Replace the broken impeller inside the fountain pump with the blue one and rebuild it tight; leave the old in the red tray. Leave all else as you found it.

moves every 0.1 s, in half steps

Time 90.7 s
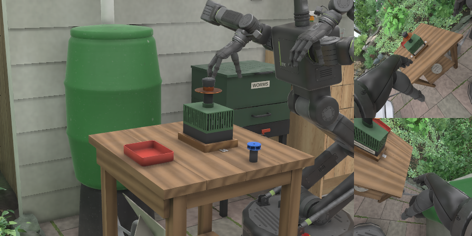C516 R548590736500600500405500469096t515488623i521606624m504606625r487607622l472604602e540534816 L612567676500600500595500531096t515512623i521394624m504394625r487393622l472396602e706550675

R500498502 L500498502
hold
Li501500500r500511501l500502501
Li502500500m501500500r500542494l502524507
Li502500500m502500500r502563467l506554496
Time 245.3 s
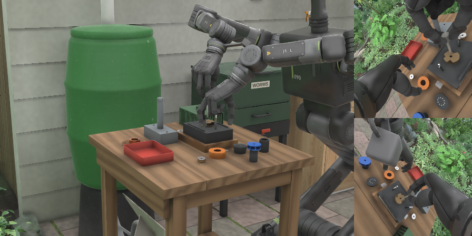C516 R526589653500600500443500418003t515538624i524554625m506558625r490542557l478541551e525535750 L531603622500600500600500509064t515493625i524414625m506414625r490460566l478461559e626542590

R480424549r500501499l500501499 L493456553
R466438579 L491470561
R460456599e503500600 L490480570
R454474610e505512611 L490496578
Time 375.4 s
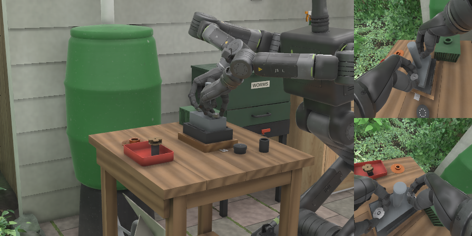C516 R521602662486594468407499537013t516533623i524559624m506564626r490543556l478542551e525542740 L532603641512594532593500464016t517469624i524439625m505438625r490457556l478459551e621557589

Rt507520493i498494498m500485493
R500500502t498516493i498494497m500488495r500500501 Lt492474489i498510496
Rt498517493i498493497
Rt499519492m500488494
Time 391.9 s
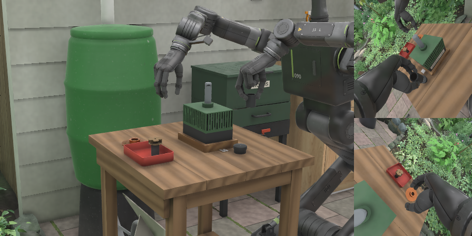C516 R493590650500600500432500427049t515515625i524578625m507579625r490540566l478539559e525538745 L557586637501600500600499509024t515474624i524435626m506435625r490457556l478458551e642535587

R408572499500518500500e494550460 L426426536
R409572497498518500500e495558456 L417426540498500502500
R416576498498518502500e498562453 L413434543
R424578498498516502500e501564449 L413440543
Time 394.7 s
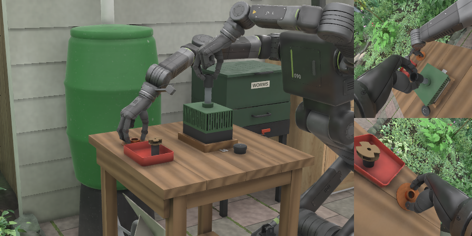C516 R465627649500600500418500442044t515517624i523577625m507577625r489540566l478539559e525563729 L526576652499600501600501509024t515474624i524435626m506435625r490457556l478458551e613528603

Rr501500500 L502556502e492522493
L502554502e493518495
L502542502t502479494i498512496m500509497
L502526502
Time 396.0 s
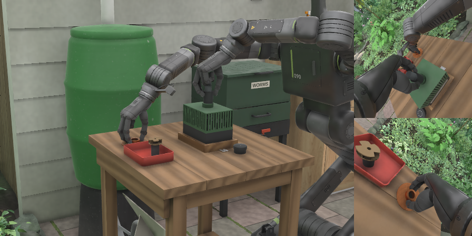C516 R465628649500600500418500442034t515522624i523571625m507571625r490540566l478539559e525563729 L526588652499600501600501509027t515477625i524434626m506434626r490457556l478458551e611533602

Rt500504500i500495500m500495500 Lt500501500i500498500m500498500
Rt500504500i500495500m500495500 Lt500502500i500497500m500497500
Ri500499500m500499500 Lt500507500i500491500m500492500r500502504l501502502
Rt501510497i499496498m499496498r500500498l501500499 Lt500512500i499486500m500487500r500501503l501502503
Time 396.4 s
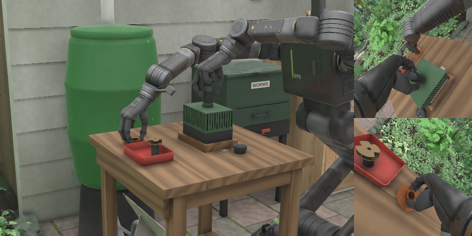C516 R465628649500600500418500442030t515523625i524568626m507569626r490540566l478539559e525563729 L526588652499600501600501509039t515481625i524427626m506427626r490458558l479459552e611533602

Rt501518495i499493498m499493497r500500497l501500497 Li499488500m500488500r500502507l500502506
Rt502520494i499491497m499491496 Lm500493499r500500504
Rt501519495i499490498m500490497r500500497l500500497 Lr500500504
Rr500500497 Lr500500502l501500502
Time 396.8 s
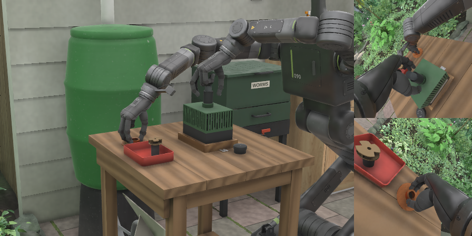C516 R465628649500600500418500442027t516526624i524567625m506568625r491540563l479540556e525563729 L526588652499600501600501509056t515489625i524418626m506418625r490459563l478461557e611533602

Ri499491498l500500498 Lr500500502
Rr500500497l500501498 Ll501500502
L502490502t500499500r500501501l500500501
Rr499501497l500501498 L502474502r500501501
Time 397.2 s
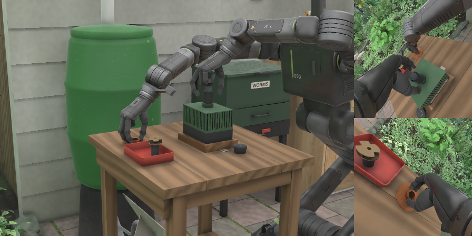C516 R465628649500600500418500442027t515526624i524566625m506568625r491540559l479540554e525563729 L526588652499600501600501509056t515489624i524418626m506418625r490459565l479461559e611533602

R502494502 L502452502
R502490502 L502430502
R502478502r500501499l500501498 L505430497500498500500
R504460501 L514442489500494500500e517474503
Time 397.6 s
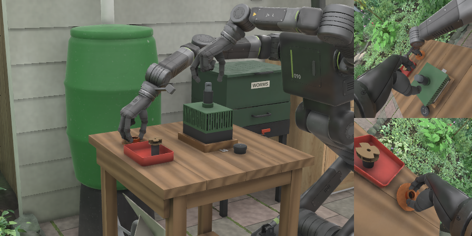C516 R465626649500600500418500442027t515526624i524566625m506568625r490541557l478542551e525563730 L526575651499600501600501510056t515489625i524418626m506418625r490460566l479461559e613529603

R511436502500496500500 L531476473500486500500e530482489
R525410503500494500500m500490496r500501499 L552508456500480500500e546494474
R542394503500490500500 L566538443500472498500
R558392504500488500500e500428537 L567554441500468498500
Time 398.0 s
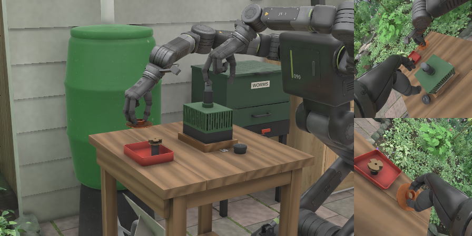C516 R469611649500600500421500439026t515526624i524566625m506568625r490542556l478542551e524553734 L534577644499600501598501522056t515489625i524418626m506418625r490460566l479461559e621527599

R571400505500486500500 L562566446500464498500
R581404505500486500500 L555576451500462498500
R585412506500486498500 L547582459498462498500
R589416506500484498500 L542586465498462498500
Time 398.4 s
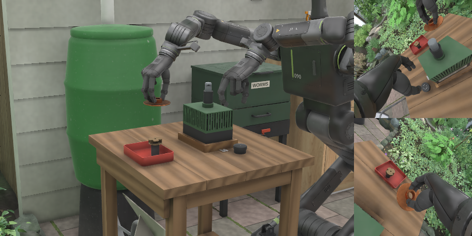C516 R486591650499600500428499431026t515526624i524566625m506568625r490542556l478542550e525541743 L546594633500600501587500549056t515489625i524418626m506418625r490460566l479461559e628532593

R591418507500484498500e512450528 L533592473498462500500e488534490
R595422506502484500500e514450526 L524596480500464500500e479536498
R598426508502484500500e517452523 L516592488500472500500e467534499
R602428507500484498500 L511578494500478498500
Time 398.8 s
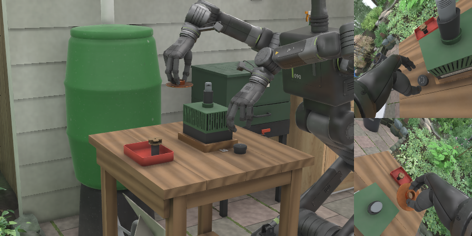C516 R505576651499600500436500423026t515526624i524566625m506568625r490542556l478542550e527531748 L551612629500600501574500567056t515489625i524418626m506418625r490460566l479461559e624539592

R600438507500486498500 L506558499498486500500
R597450506500488500500 L502538502498492500500
R585474506500492500500 L500522502500496500500
R564500505500494498500e507486505 L500512502
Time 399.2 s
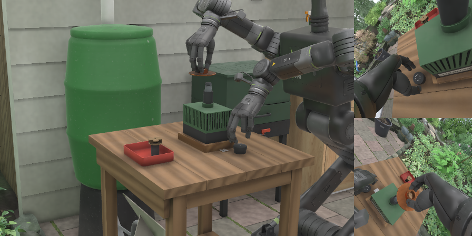C516 R523569652499600500441499419026t515526624i524566625m506568625r490542556l478542550e530524751 L551620628500600500571500571056t515489625i524418626m506418625r490460566l479461559e620543592

R540518504
R517524503502498500500
R507520503
R500512502
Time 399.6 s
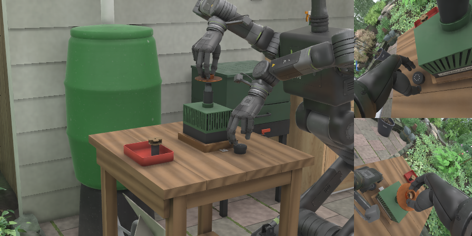C516 R526573652500600501443500418026t515526624i524566625m506568625r490542556l478542550e530524751 L551621628500600500571500571056t515489625i524418626m506418625r490460566l479461559e620544592

R500504502
hold
hold
hold
R502500502498500498500 L502510500t500498500m500501500
